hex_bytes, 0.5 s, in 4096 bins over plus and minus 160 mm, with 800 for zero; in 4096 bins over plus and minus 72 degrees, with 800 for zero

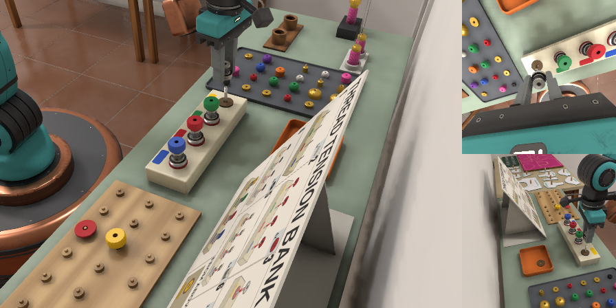R -2 423 689, 0 100 0, -52 0 -85, 28. Camera 536, 2 68 73, 100 -2 0

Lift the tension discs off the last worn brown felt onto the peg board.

8A5D1B7F17FC7FC913D10
